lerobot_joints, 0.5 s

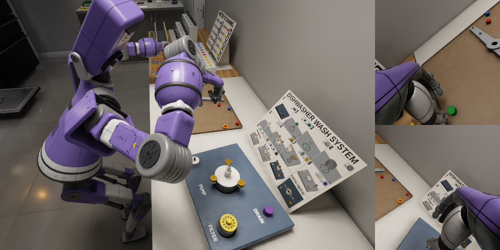R joints 152 69 -83 125 92 -94 56, 421 -239 332, 0 0 -100, 100 0 0, 39, tips 15 20 125, 24 74 126, 6 74 126, -10 40 66. L joints 111 65 -88 66 104 -50 -26, 605 436 77, 0 0 -100, -93 36 0, 30, tips 15 -24 124, 23 -69 125, 6 -69 125, -10 -41 66. Torso joints 407. Base. Camera 119 -735 730, 30 68 -66, 91 -41 -1
{"right_j1.pos": 152.1, "right_j2.pos": 69.5, "right_j3.pos": -83.1, "right_j4.pos": 125.3, "right_j5.pos": 91.6, "right_j6.pos": -94.1, "right_j7.pos": 55.7, "right_grip.pos": 41, "right_thumb_x.pos": 15.2, "right_thumb_y.pos": 19.6, "right_thumb_z.pos": 124.7, "right_index_x.pos": 24.1, "right_index_y.pos": 74.2, "right_index_z.pos": 125.8, "right_middle_x.pos": 5.9, "right_middle_y.pos": 73.5, "right_middle_z.pos": 125.7, "right_ring_x.pos": -9.9, "right_ring_y.pos": 40.1, "right_ring_z.pos": 65.8, "left_j1.pos": 110.8, "left_j2.pos": 65.2, "left_j3.pos": -88.1, "left_j4.pos": 66.3, "left_j5.pos": 104.3, "left_j6.pos": -50.3, "left_j7.pos": -26.1, "left_grip.pos": 31, "left_thumb_x.pos": 14.7, "left_thumb_y.pos": -24.1, "left_thumb_z.pos": 124.4, "left_index_x.pos": 23.3, "left_index_y.pos": -69.0, "left_index_z.pos": 125.4, "left_middle_x.pos": 6.0, "left_middle_y.pos": -69.0, "left_middle_z.pos": 125.3, "left_ring_x.pos": -10.4, "left_ring_y.pos": -40.5, "left_ring_z.pos": 66.0, "t1.pos": 407.4, "forward.pos": 0.0, "left.pos": 0.0, "turn_left.pos": 0.0}

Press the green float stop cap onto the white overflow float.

{"right_j1.pos": 152.1, "right_j2.pos": 69.5, "right_j3.pos": -83.1, "right_j4.pos": 125.3, "right_j5.pos": 91.6, "right_j6.pos": -94.1, "right_j7.pos": 55.7, "right_grip.pos": 42, "right_thumb_x.pos": 15.2, "right_thumb_y.pos": 19.6, "right_thumb_z.pos": 124.7, "right_index_x.pos": 24.0, "right_index_y.pos": 74.5, "right_index_z.pos": 125.8, "right_middle_x.pos": 5.8, "right_middle_y.pos": 73.6, "right_middle_z.pos": 125.7, "right_ring_x.pos": -9.9, "right_ring_y.pos": 40.2, "right_ring_z.pos": 65.5, "left_j1.pos": 106.4, "left_j2.pos": 63.8, "left_j3.pos": -87.5, "left_j4.pos": 64.4, "left_j5.pos": 105.4, "left_j6.pos": -46.6, "left_j7.pos": -28.3, "left_grip.pos": 31, "left_thumb_x.pos": 14.8, "left_thumb_y.pos": -24.1, "left_thumb_z.pos": 124.9, "left_index_x.pos": 23.3, "left_index_y.pos": -69.2, "left_index_z.pos": 125.4, "left_middle_x.pos": 6.0, "left_middle_y.pos": -69.1, "left_middle_z.pos": 125.3, "left_ring_x.pos": -10.4, "left_ring_y.pos": -40.5, "left_ring_z.pos": 66.1, "t1.pos": 407.4, "forward.pos": 0.1, "left.pos": 0.0, "turn_left.pos": 0.0}
